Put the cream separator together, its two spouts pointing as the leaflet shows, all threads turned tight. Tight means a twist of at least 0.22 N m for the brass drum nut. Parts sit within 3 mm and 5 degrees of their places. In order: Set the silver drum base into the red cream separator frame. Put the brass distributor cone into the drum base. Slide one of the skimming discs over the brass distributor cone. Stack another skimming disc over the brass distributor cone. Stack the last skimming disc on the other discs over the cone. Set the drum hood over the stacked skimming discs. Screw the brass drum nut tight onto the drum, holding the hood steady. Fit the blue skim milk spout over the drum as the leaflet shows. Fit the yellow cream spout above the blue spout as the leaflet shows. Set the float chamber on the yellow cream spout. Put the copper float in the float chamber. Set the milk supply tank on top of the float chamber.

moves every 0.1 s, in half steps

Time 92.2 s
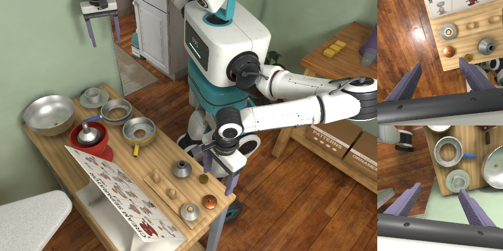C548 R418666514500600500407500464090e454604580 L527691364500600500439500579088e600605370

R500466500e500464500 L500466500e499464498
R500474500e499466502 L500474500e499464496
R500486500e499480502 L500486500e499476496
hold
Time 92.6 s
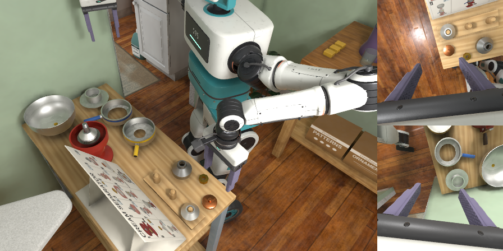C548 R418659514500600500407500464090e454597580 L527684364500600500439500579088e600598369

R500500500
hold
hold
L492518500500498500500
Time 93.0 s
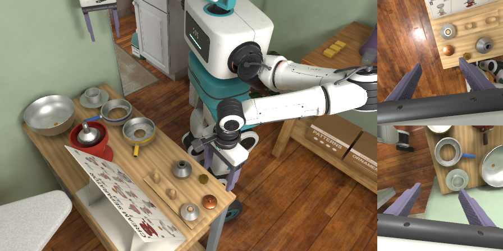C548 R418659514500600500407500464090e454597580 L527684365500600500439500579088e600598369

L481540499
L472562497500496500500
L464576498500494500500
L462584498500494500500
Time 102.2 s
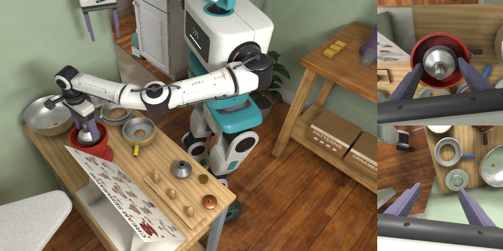C548 R418659514500600500407500464090e454597580 L409710427500600500422500562084e480642405

L512450497500496500500
L524430495500490500500
L536424494502486499500
L547440491502480499500
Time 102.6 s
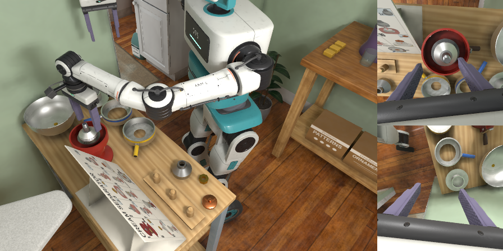C548 R418659514500600500407500464090e454597580 L415694426499600500417499556084e482637396

L561470489499474498500e528512442
L573500488499470498500
L581522486501466498500e543524432
L585534485501464498500e549514430
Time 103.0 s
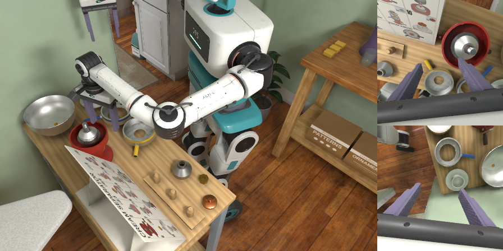C548 R418659514500600500407500464090e454597580 L431695423499600500406499534084e490641382

L586540487501464498500
L587544486501466498500
L587544486501466498500
L587544486501464498500
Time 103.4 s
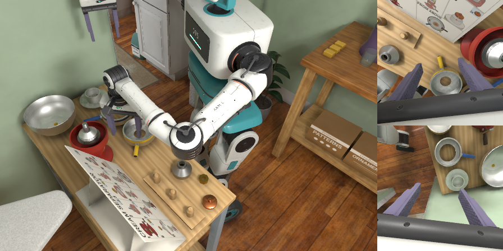C548 R418659514500600500407500464090e454597580 L450704420499600500400499508084e502646369

L586542487501464498500
L585542485501464498500
L585542485501464498500
L586542487499466498500
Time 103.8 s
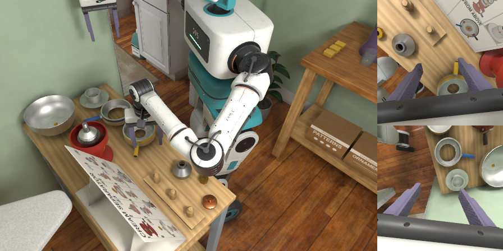C548 R418659514500600500407500464090e454597580 L469713417499600500402499480084e516652360

L586542487499466498500
L586540487501466498500
L585540485501466498500
L581544486499466498500
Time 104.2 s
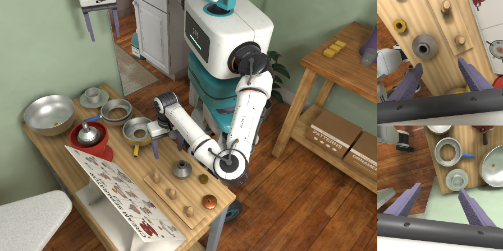C548 R418659514500600500407500464090e454597580 L488722413499600500411500455084e532656354

L575548487499468498500
L557544490500476500500e559514494
L536534494500486500500e541514499
L516520498
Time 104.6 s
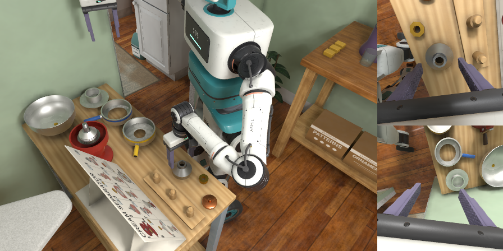C548 R418659514500600500407500464090e454597580 L499731412499600500419500441084e545659352

L504506499499498498500
hold
hold
L500516500500500500476
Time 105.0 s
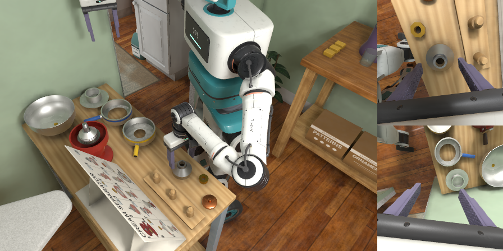C548 R418659514500600500407500464090e454597580 L499732411500600500419500441084e545659353

L502532499
L502532499
L500522500
L500512500
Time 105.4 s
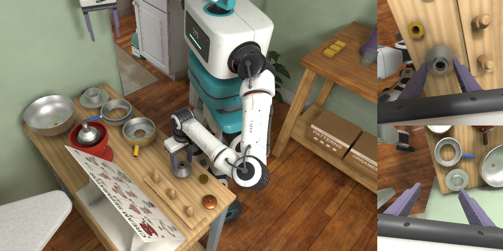C548 R418659514500600500407500464090e454597580 L499738411500600500419500441060e546661353

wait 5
L500500500500500500460
L500500500500500500460
L500500500500500500460
hold
hold
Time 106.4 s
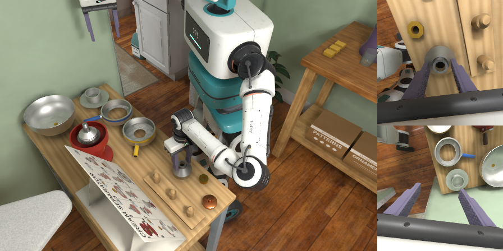C548 R418659514500600500407500464090e454597580 L499738411500600500419500441039e546661353

L500500500500500500461
hold
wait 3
L496474501
L488448501500496500500
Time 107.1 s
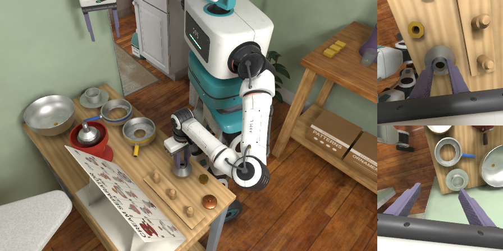C548 R418659514500600500407500464090e454597580 L499736412500600500419500441033e546661353

L472436504500488500500
L453434509500480500500
L431438513500472500500
L416442513500466500500
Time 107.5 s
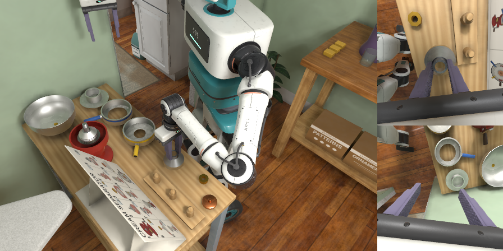C548 R418659514500600500407500464090e454597580 L489722413500600500429500430033e535659355

L411444515500464500500
L411446515501464502500e422484526
L411446516501464502500e422462524
L411446516499464502500e423446523
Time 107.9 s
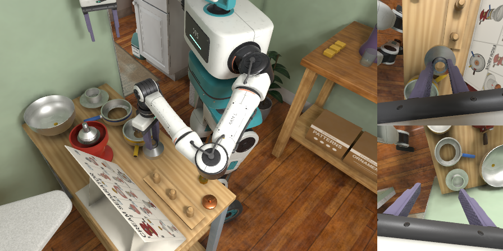C548 R418659514500600500407500464090e454597580 L469710417501600501452501412033e517655361

L411446515499462502500e429446528
L413446514500462500500e434446533
L413446514500464500500e438444538
L411444515501464502500e443452543
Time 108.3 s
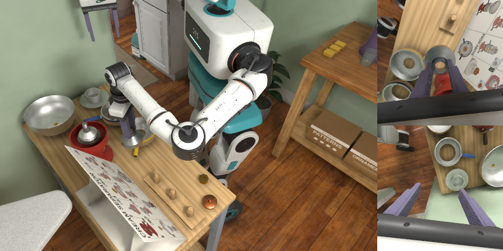C548 R418659514500600500407500464090e454597580 L449698420501600500479500402033e501643368

L411444516501464502500
L413446516499464502500e447452556
L411450515499464502500e452442559
L411454515499464504500
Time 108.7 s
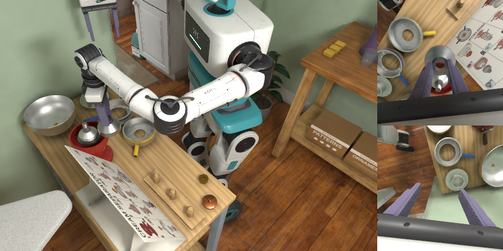C548 R418659514500600500407500464090e454598580 L429686423501600500507500400033e489632381

L411464515499464502500
L414476513499466502500
L430498511499474502500
L450512508499482504500
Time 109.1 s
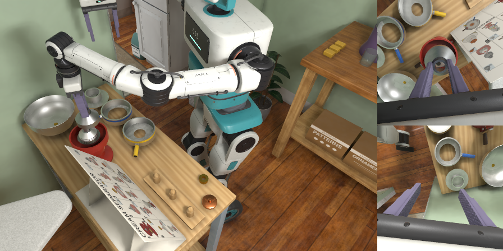C548 R418659514500600500407500464090e454598580 L413680426501600500530500405033e480625401

L476510503499490502500
L493504498
hold
hold
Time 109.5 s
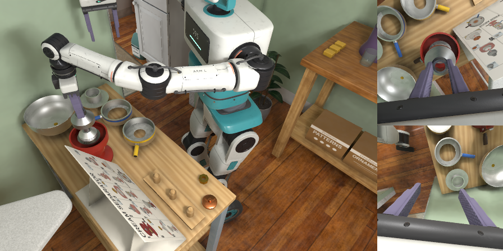C548 R418659514500600500407500464090e454598580 L408682427500600500536500407033e479625405

hold
L500500500
L500510500
L500528500
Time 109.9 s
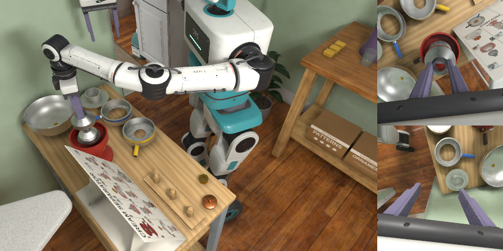C548 R418659514500600500407500464090e454598580 L408684427500600500536500407033e479626405

L500542500
L498550501
L500554500
L501556502
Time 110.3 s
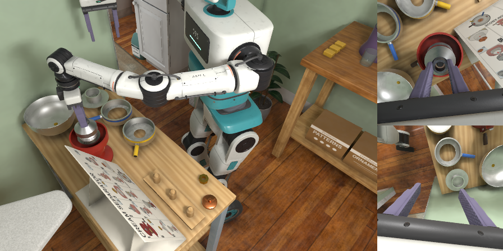C548 R418659514500600500407500464090e454598580 L408696427500600500536500407033e479632404

L500548500501500502500
L500534500
L500520500
L501508502
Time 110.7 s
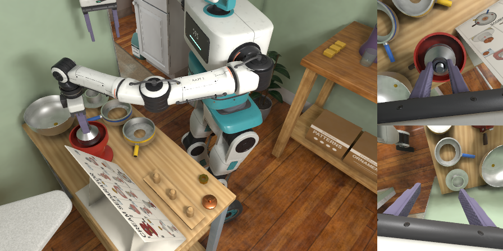C548 R418659514500600500407500464090e454598580 L408702427500600500536500407033e480636403

hold
hold
hold
L500502500500500500519
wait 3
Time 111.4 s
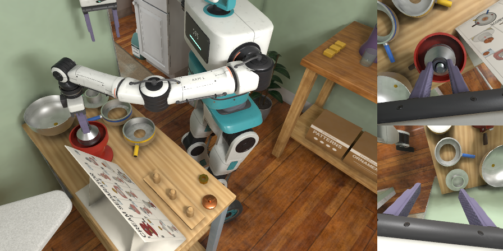C548 R418659514500600500407500464090e454598580 L408703427500600500536500407033e480636404

hold
hold
hold
hold
R496512478493500498510 L504474499500500500509
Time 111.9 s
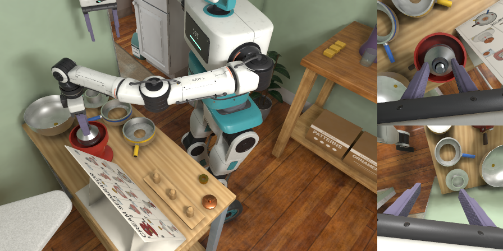C548 R418659514500600500407500464090e454598580 L408703427500600500536500407052e480636403

R492524455484500494500 L510450497
R490536434476500490500 L521444494
R488544418470500488500e474520482 L533454493
R485548409468500488500e471526479 L553478487502498499500
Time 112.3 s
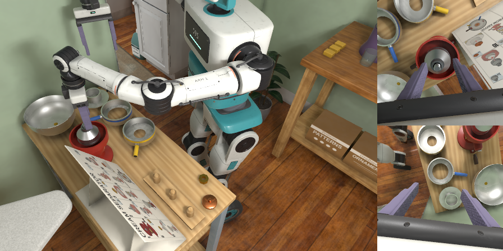C548 R415668498508598481407501464100e449601576 L414691426499600500536500407061e482631396

R485548409466500489500e471532477 L572504482
R485546409466500489500 L585526478
R483544409466500489500 L592538481499498498500
R483546409466502489500 L596544479
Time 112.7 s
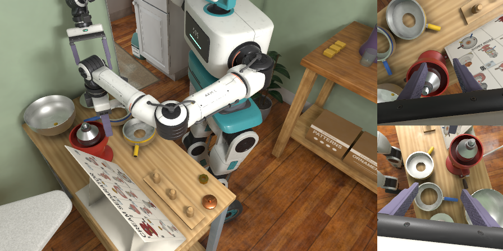C548 R412679478517589457407501463100e442609570 L433697421498600500537500407061e492636378

R485546409465502487500 L598546479
R485544411465500487500 L598546479501498498500
R484542411466500489500 L597546477
R482542412466502489500 L597546477
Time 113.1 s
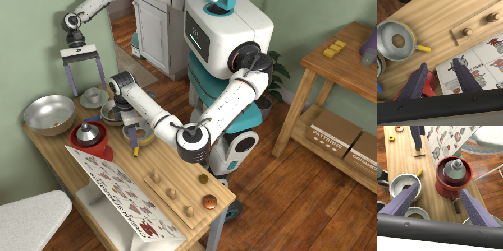C548 R408689458526573437407501463100e436622561 L455707416498600500538501408061e507642364

R484544411466502489500 L598546479501498496500
R485546415466502489500 L596546479
R484548421468502490500 L595546478
R488544441478502494500 L596546479
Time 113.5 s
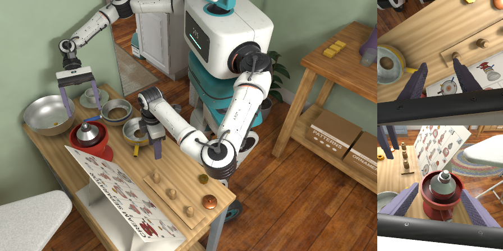C548 R405699440531554422407501463100e433640548 L477717411499600500539500408061e523647355

R492534465486502496500 L598546479499498498500
R496518485 L596544479
R499506496496500501500 L596544479500498500500
L595544478
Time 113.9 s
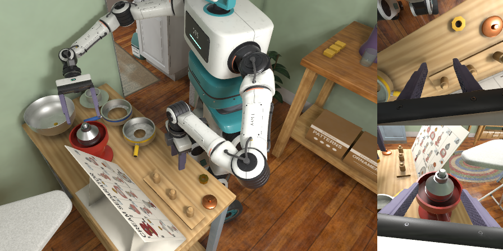C548 R404703437532550419407500463100e434646542 L498727407499600500541500409061e543648349

L595544478
L592548479499498498500
L584550481
L563544487
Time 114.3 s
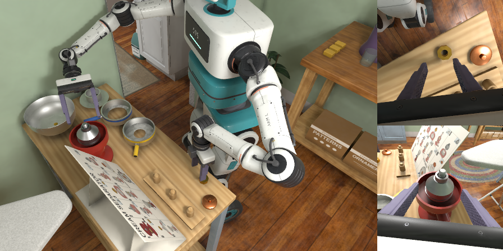C548 R404702437531550419407500464100e434647543 L518738402500600500542500409061e562646348

L542534493
L519520495
hold
hold
hold
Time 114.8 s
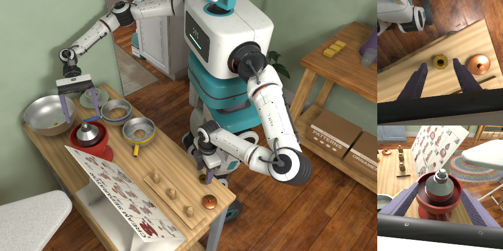C548 R404703437531550419407500464100e434646543 L521741401500600500541500409061e566645349

hold
R506510484 L500518500
R512520468 L500534500
R519528455 L502534499502500499500
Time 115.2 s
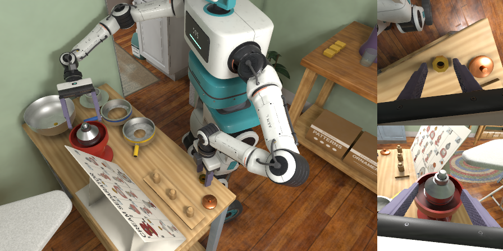C548 R406705432532550419407500463100e434648540 L521746401500600500541500409061e565647349

R520530451502502499500 L500524500
R515524463 L500514500
R508514477 L500504500
R504506491
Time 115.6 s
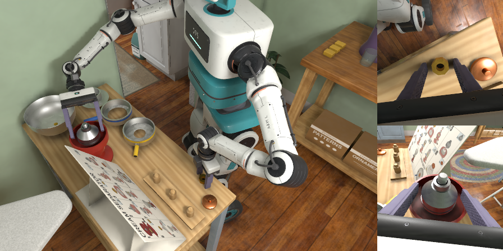C548 R409710425531550419407500464100e434651533 L521749401500600500541500409061e565648349

hold
R500500500
hold
R500500500500500500460 L500500500500500500460
R500500500500500500460 L500500500500500500460
R500500500500500500460 L500500500500500500460
hold
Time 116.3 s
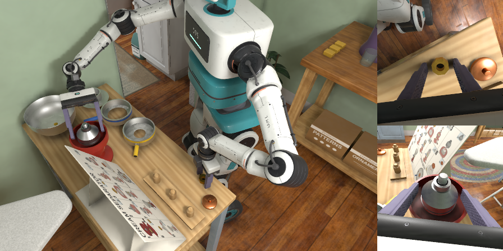C548 R409710425531550419407500464092e435651533 L521748401500600500541500409049e565648349

hold
R500500500500500500460 L500500500500500500462
R500500500500500500490
R500500500500500500490
R500500500500500500490
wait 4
L496476501
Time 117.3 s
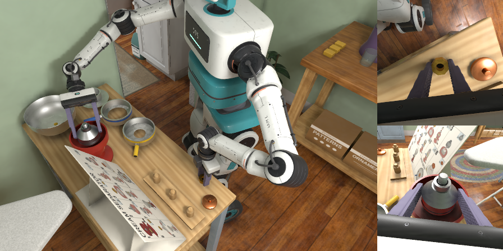C548 R409710425531550419407500464081e435651533 L521748401500600500542500409037e565648349

L488452503500496500500
L472444506500490500500
L455444508500482500500
L434448516500474500500e441508496
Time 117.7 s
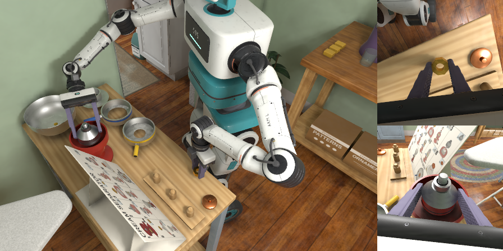C548 R409710425531550419407500464081e435651533 L513735403500600501551501414037e563646348

L416454519500468500500
L410458519500466500500
L408458521500466500500
L408460521500466500500
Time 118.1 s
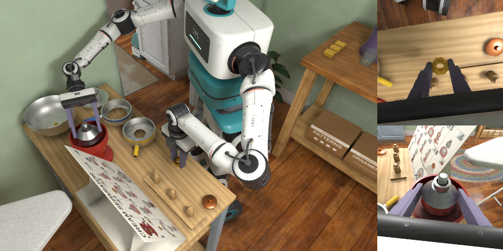C548 R409710425531550419407500464081e435651533 L493726407500600501572500430037e544650350

L408460521500464500500
L408460519501464502500
L408458519499466502500
L408458521498466501500e419490531
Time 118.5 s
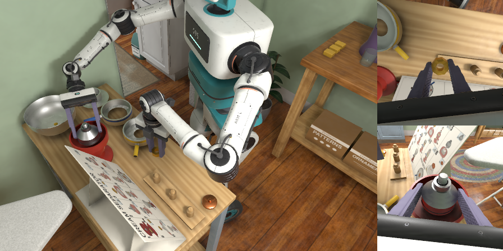C548 R409710425531550419407500464081e434651533 L473717412500600500588500452037e525651355

L408460521500466500500
L408460519501466502500
L410460519501464502500
L410458521499464502500
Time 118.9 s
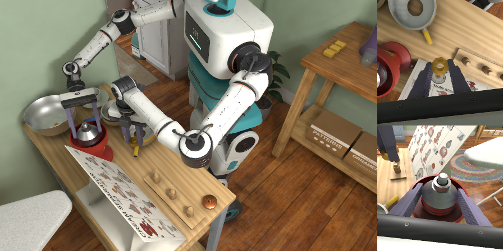C548 R409710425531550419407500464081e435651533 L452708417501600501598499478037e509649364

L408458521499466502500
L408460521501466502500
L408460521501466502500
L408460519499466502500
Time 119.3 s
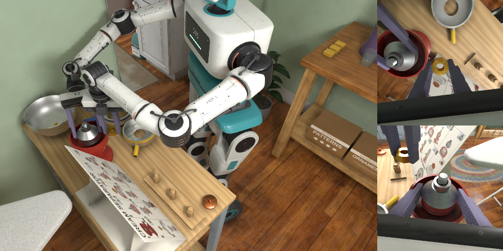C548 R409710425531550419407500464081e435651533 L432699422501600501600499505037e494643377

L408460519499464502500
L408464519499466502500
L412472518499468502500
L429488514499474502500
